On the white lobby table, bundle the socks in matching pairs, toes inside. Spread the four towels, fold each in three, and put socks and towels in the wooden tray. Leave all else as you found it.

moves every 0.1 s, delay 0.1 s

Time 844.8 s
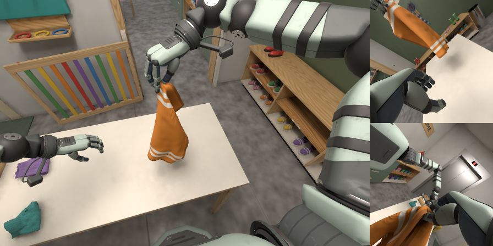C552 R484567328471594482421465450000t515533605i519544606m502539604r489538602e570531303 L422630314514599510419517444040t513487605i518435605m503434605r489434602e380548238 E485552

hold
hold
hold
hold
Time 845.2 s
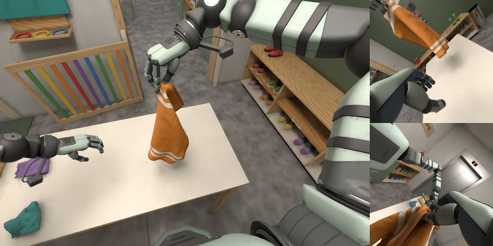C552 R484567328471594482421465450000t515533605i519544606m502539604r489538602e570531303 L422629314514599510419517444040t513487605i518435605m503434605r489434602e380548238 E485552

hold
hold
hold
hold
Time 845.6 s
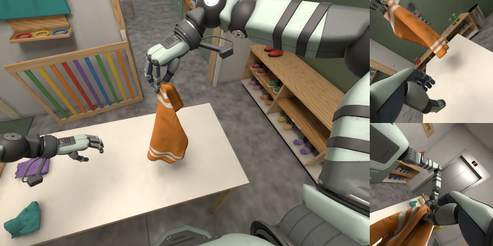C552 R484567328471594482421465450000t515533605i519544606m502539604r489538602e570531303 L422630314514599510419517444040t513487605i518435605m503434605r489434602e380548238 E485552

hold
hold
hold
hold
hold
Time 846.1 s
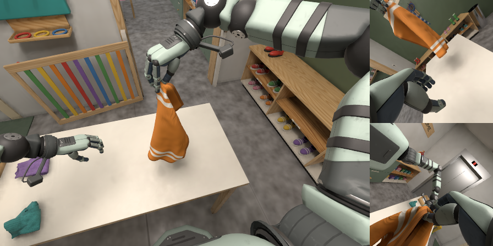C552 R484567328471594482421465450000t515533605i519544606m502539604r489538602e570531303 L422630314514599510419517444040t513487605i518435605m503434605r489434602e380548238 E485552

hold
hold
hold
hold
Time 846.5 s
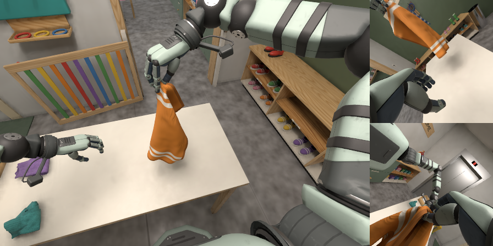C552 R484567328471594482421465450000t515533605i519544606m502540604r489538602e570531303 L422630314514599510419517444040t513487605i518435605m503434605r489434602e380548238 E485552

hold
hold
hold
hold
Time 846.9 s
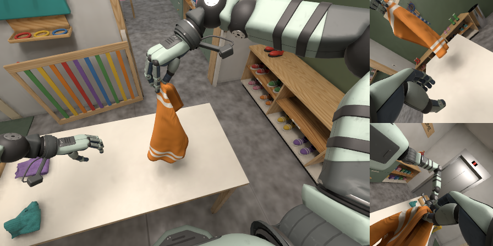C552 R484567328471594482421465450000t515533605i519544606m502540604r489538602e570531303 L422629314514599510419517444040t513487605i518435605m503434605r489434602e380548238 E485552

hold
hold
hold
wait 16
R504500502500507499500 L507495501499496496500
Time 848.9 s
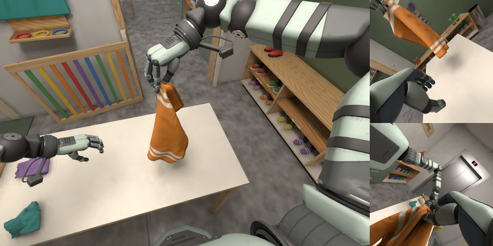C552 R484567328471594482421465450000t515533605i519544606m502540604r489538602e570531303 L422629314514599510419517444040t513487605i518435605m503434605r489434602e380548238 E485552

R506501505500515499500 L512491503498492493500
R508500506500519499500 L515489504498491492500
R509500506500519499500 L515489504498490492500
R508501506500518499500 L515489504498490492500
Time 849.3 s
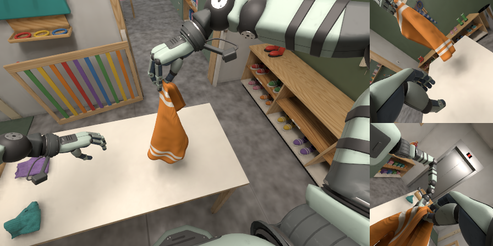C552 R486567330469594487413466465000t515533605i519544606m502540604r489538602e574527298 L426627315521597509426522437040t513487605i518435605m503434605r489434602e380549237 E485552

R507502507500518500500e513495488 L514489504498491492500
R507502507500519499500e512496488 L514489504498491492500
R507501507500519499500 L515490504498490492500
R507501506501518499500 L515490504499490492500
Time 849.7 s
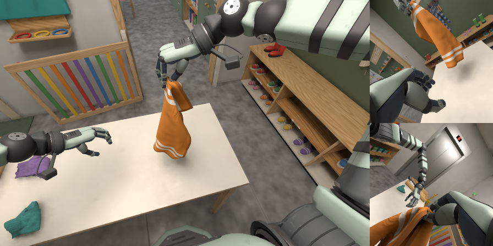C552 R489568334468595496406467493000t515533605i519544606m502540604r489538602e581524290 L432622318532594510440528425040t513487605i518435605m503434605r489434602e379551237 E485552

R507500506501518499500 L515489504499491492500
R507501506500518499500 L514489504498491492500
R506501507500518500500 L514490504498490492500
R506501507500519499500 L515490504498490492500
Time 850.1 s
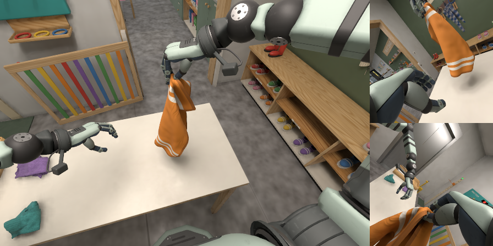C552 R491569337469595504406468515000t515533605i519544606m502540604r489538602e583521286 L438618320540591512453532418040t513487605i518435605m503434605r489434602e378551237 E485552

R506501507500519499500 L515489503498491492500
R506501507500519499500 L515490503498491493500
R507501507500518499500 L514490503498490493500
R507501506500518499500e498495495 L515490504498490492500e501502506
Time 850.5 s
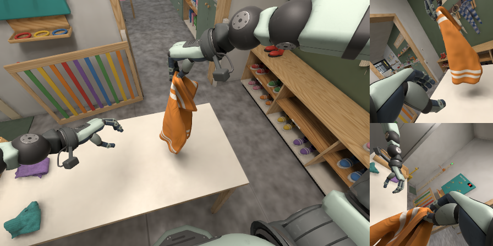C552 R494570341472595512414469540000t515533605i519544606m502540604r489538602e583518281 L444614322548586515469533411040t513487605i518435605m503434605r489434602e379551238 E485552

R506501507500518499500e499498499 L514490504498490492500
R506501507500518499500e497499501 L514490504498490492500
R506502507500519499500e494498502 L515490504498491492500
R506501507500519500500e492497503 L515490503498491492500
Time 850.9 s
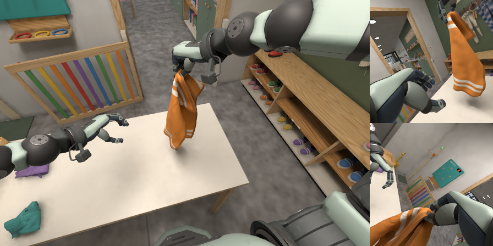C552 R497570345477596519427471561000t515534605i519544606m502540604r489538602e582517279 L450610324555581520486533406040t513487605i518435605m503434605r489434602e379551241 E485552

R506501507500519500500e490497504 L515490503499490492500
R506501507500518500500e488497505 L515490503499490492500
R506501507500518500500e486497506 L515490504498491492500
R506501508499518500500e484497507 L515490503498491492500
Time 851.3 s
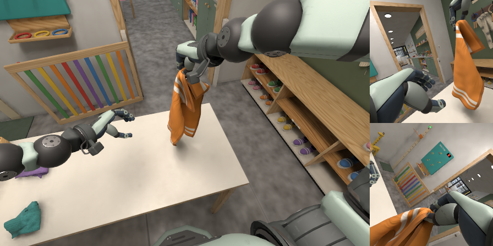C552 R499571348483596524446471579000t515534605i519544606m502540604r489538602e579516281 L457605327561575527504531405040t513487605i518435605m503434605r489434602e382549245 E485552

R506501508499519500500e481497508 L515490503498490492500
R506501507499519500500e478494505 L515490504498490492500
R506501507500519499500e474492502 L515489504498491493500
R506501507500518499500e472492501 L514490503498491493500
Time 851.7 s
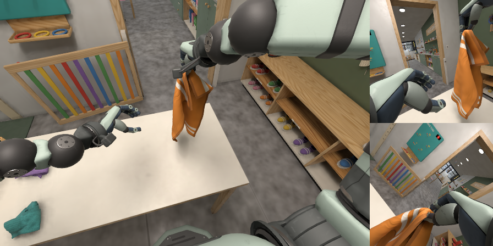C552 R502572352490596526470472591000t515534605i519544606m502540604r489538602e571514283 L463601329565568533520526406040t513487605i518435605m503434605r489434602e386545250 E485552

R506501507499518500500 L514490503498490492500
R506502507499518500500 L515490503498490492500
R506502508499519500500 L516490503498490492500
R507501508499519500500 L516490504498490492500
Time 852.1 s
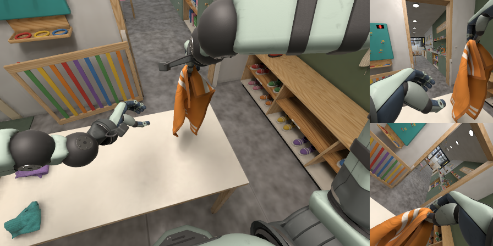C552 R504573355498596527495473596000t515534605i519544606m502540604r489538602e560511283 L469597331567562540536520409040t513487605i518435605m503434605r489434602e394538256 E485552

R507501508499518500500 L515491504498490492500
R506501508500518499500 L515490503498490492500
R506501508500518499500 L515490503498490492500
R506501508499519500500e468505504 L516489504498490492500
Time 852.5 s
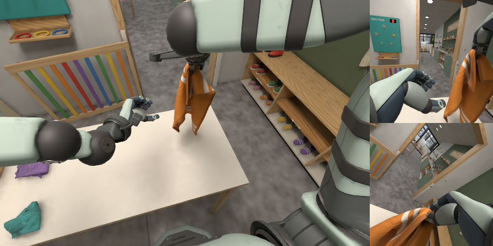C552 R507574359505597525521474594000t514534605i519544606m502540604r489538602e548511284 L475593333568555548551513415040t513487605i518435605m503434605r489434602e408528262 E485552

R507501508499519500500e469507504 L515489504498490492500
R506502508499518500500e468509503 L515490503498490492500
R505501507500517500500e468510502 L514491503498491492500
R504500504500511500500e478507501 L510494502499494495500
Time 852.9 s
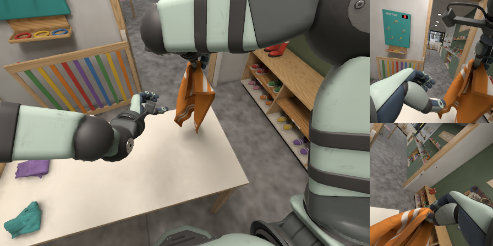C552 R510574363511597521546476586000t514534605i519544606m502540604r489538602e535513285 L482588335566549556563504423040t513487605i518435605m503434605r489434602e424520265 E485552

hold
L501499498
L500499498
hold
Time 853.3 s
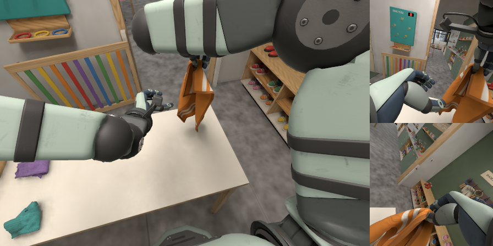C552 R511575364513597520554476581000t514534605i519544606m502540604r489538602e530515285 L484587336565547559567500426040t513487605i518435605m503434605r489434602e430518265 E485552

hold
L500500499
hold
hold
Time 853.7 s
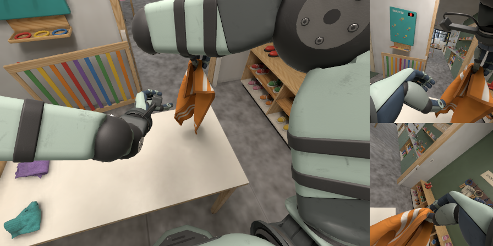C552 R511575364513597520554476581000t514534605i519544606m502540604r489538602e530515285 L484587336565547559567500426040t513487605i518435605m503434605r489434602e430518265 E485552

hold
hold
hold
hold
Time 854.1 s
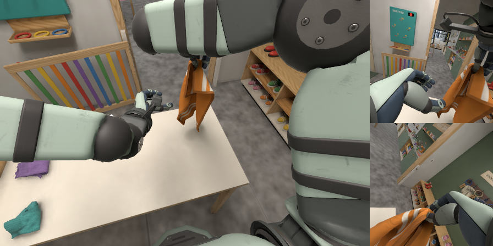C552 R511575364513597520553476581000t514534605i519544606m502540604r489538602e530515285 L484587336565547559567500426040t513487605i518435605m503434605r489434602e430519265 E485552

hold
hold
hold
hold
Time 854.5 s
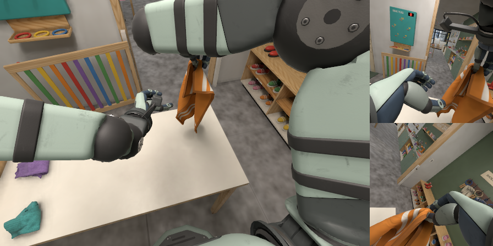C552 R511575364513597520553476581000t514534605i519544606m502540604r489538602e530515285 L484587336565547559567500426040t513487605i518435605m503434605r489434602e430519265 E485552

hold
hold
hold
hold
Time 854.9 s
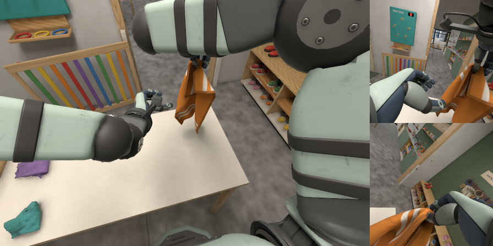C552 R511575364513597520553476581000t514534605i519544606m502540604r489538602e530515285 L484587336565547559567500426040t513487605i518435605m503434605r489434602e430519265 E485552

hold
hold
hold
hold
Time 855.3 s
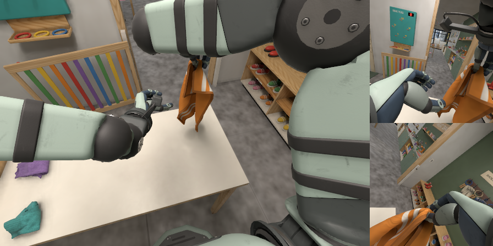C552 R511575364513597520553476581000t514534605i519544606m502540604r489538602e530515285 L484587336565547559567500426040t513487605i518435605m503434605r489434602e430519265 E485552

hold
hold
hold
hold
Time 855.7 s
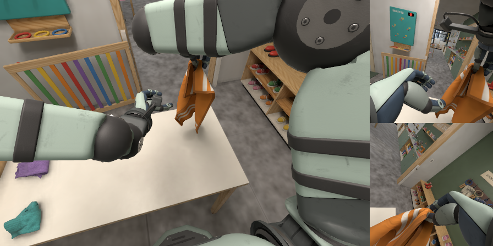C552 R511575364513597520553476581000t514534605i519544606m502540604r489538602e530515285 L484587336565547559567500426040t513487605i518435605m503434605r489434602e430519265 E485552

hold
hold
hold
hold
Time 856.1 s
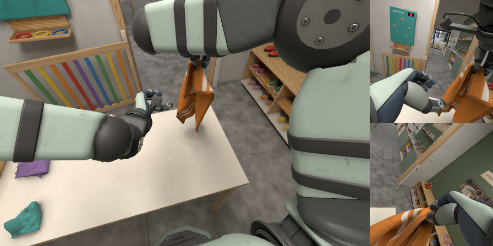C552 R511575364513597520553476581000t514534605i519544606m502540604r489538602e530515285 L484587336565547559567500426040t513487605i518435605m503434605r489434602e430519265 E485552

hold
hold
hold
hold
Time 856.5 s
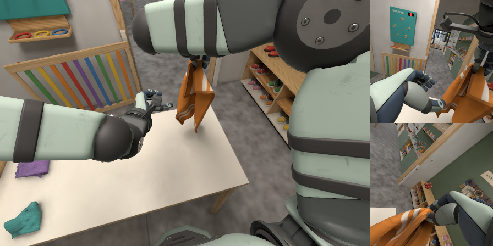C552 R511575364513597520553476581000t514534605i519544606m502540604r489538602e530515285 L484587336565547559567500426040t513487605i518435605m503434605r489434602e430519265 E485552

hold
hold
hold
hold
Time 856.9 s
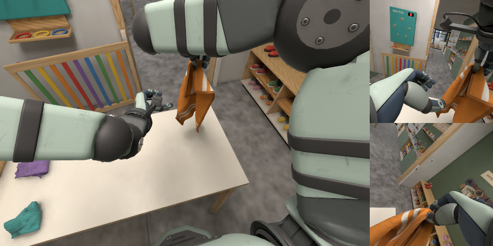C552 R511575364513597520553476581000t514534605i519544606m502540604r489538602e530515285 L484587336565547559567500426040t513487605i518435605m503434605r489434602e430519265 E485552

hold
hold
hold
hold
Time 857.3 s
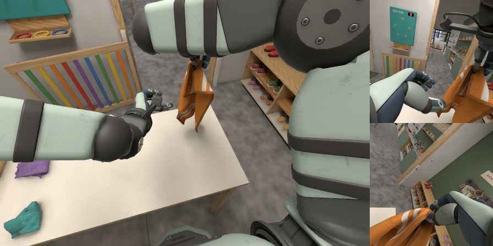C552 R511575364513597520553476581000t514534605i519544606m502540604r489538602e530515285 L484587336565547559567500426040t513487605i518435605m503434605r489434602e430519265 E485552

hold
hold
hold
hold
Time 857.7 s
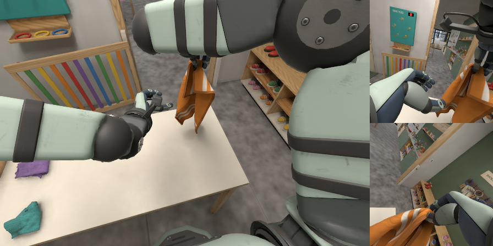C552 R511575364513597520553476581000t514534605i519544606m502540604r489538602e530515285 L484587336565547559567500426040t513487605i518435605m503434605r489434602e430519265 E485552

hold
hold
hold
hold
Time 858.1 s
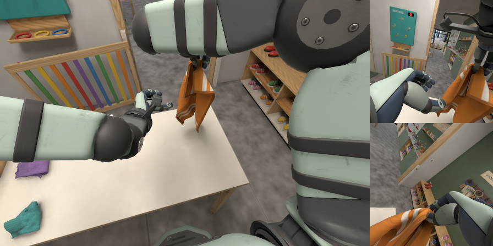C552 R511575364513597520553476581000t514534605i519544606m502540604r489538602e530515285 L484587336565547559567500426040t513487605i518435605m503434605r489434602e430519265 E485552

hold
hold
hold
hold
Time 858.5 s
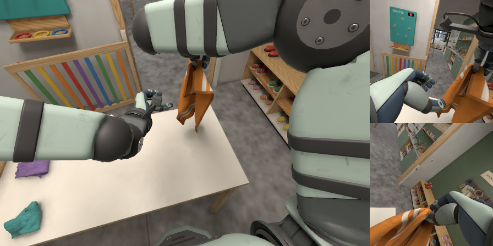C552 R511575364513597520553476581000t514534605i519544606m502540604r489538602e530515285 L484587336565547559567500426040t513487605i518435605m503434605r489434602e430519265 E485552

hold
hold
hold
hold
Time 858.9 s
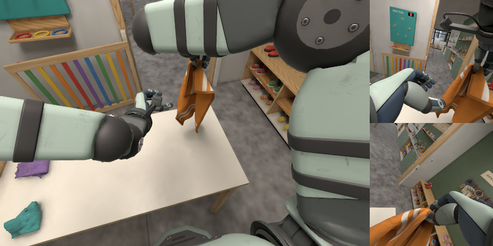C552 R511575364513597520553476581000t514534605i519544606m502540604r489538602e530515285 L484587336565547559567500426040t513487605i518435605m503434605r489434602e430519265 E485552

hold
hold
hold
hold
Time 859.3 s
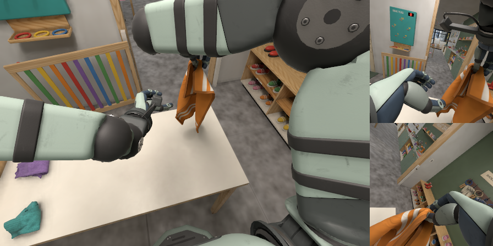C552 R511575364513597520553476581000t514534605i519544606m502540604r489538602e530515285 L484587336565547559567500426040t513487605i518435605m503434605r489434602e430519265 E485552

hold
hold
hold
L501500500
L507501508501497499500t500496500i500504500m500504500r500504500
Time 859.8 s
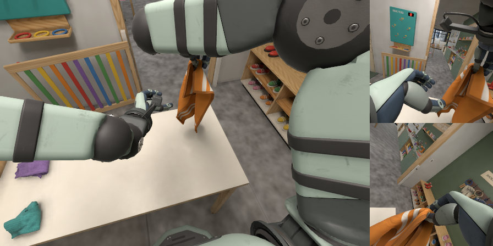C552 R511575364513597520553476581000t514534605i519544606m502540604r489538602e530515285 L484587336565547559567500426040t513487605i518435605m503434605r489434602e430519265 E485552

L514503516501494498500t500495500i500505500m500505500r500505500
L520504520501493498500t500495500m500505500
L520503520502493499500t500499500i500501500m500501500r500504500
L515503515t500492498i500504499m500502499
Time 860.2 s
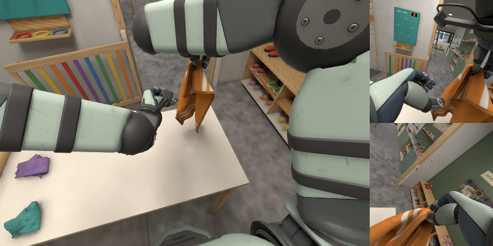C552 R511574364513597520553476581000t514534605i519544606m502540604r489538602e530515285 L489588342562545564572499431032t513483605i518439605m503439605r489438602e440520270 E485552

L509504509t500499500i500501500m500501500r500501500
L506505507t500496499i500502500r500501500
L506505506t501491498i500505499m500503499
L504503504t500501500i500499500m500499500
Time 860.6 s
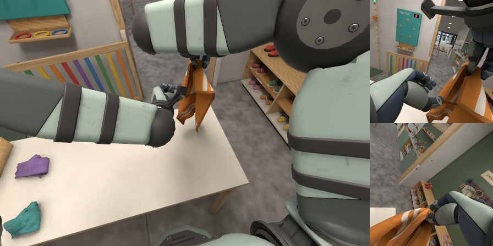C552 R511575364513597520553476581000t514534605i519544606m502540604r489538602e530515285 L493590348560544567574500433026t513479604i518441605m503440605r490440602e447523273 E485552

Lt500497500i500502500m500501500
Lt499506502i500498501m500500501
hold
hold
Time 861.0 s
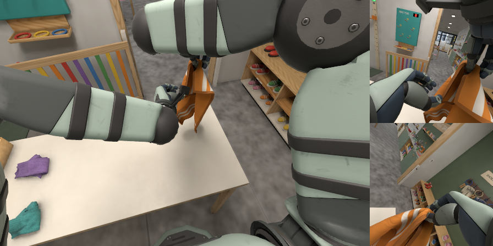C552 R511575364513597520553476581000t514534605i519544606m502540604r489538602e530515285 L495591349560544567574500433022t513476604i518443605m503441605r490441602e448525274 E485552

L500499498t500502500
hold
L500498498
hold
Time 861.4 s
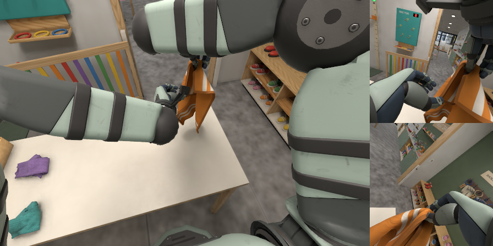C552 R511575364513597520553476581000t514534605i519544606m502540604r489538602e530515285 L495591349560544567574500433026t513480605i518442605m503441605r490441602e448524274 E485552

L500499498
hold
hold
hold
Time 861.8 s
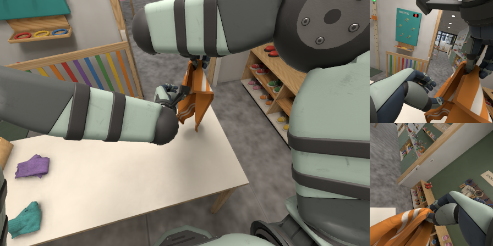C552 R511575364513597520553476581000t514534605i519544606m502540604r489538602e530515285 L495591349560544567574500433027t513480605i518442605m504441605r490441602e448524274 E485552

hold
hold
hold
hold
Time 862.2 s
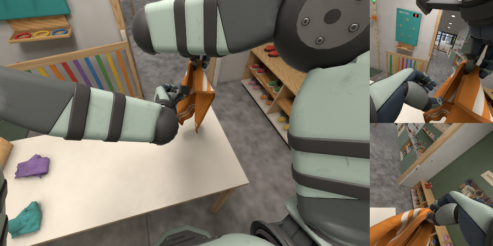C552 R511575364513597520553476581000t514534605i519544606m502540604r489538602e530515285 L495591349560544567574500433027t513480605i518442605m503441605r490441602e448524274 E485552

hold
hold
hold
hold
